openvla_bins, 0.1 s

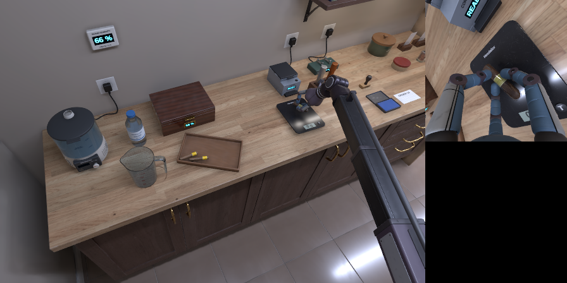R 440 -185 1383, -33 22 92, 52 85 -2, 20, tips 0 -18 145, 16 8 146, -17 8 146. Camera 1934, 1 -62 -78

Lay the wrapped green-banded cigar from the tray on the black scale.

128 132 133 128 128 128 9 128 128 128 128 128 128 128 128 128
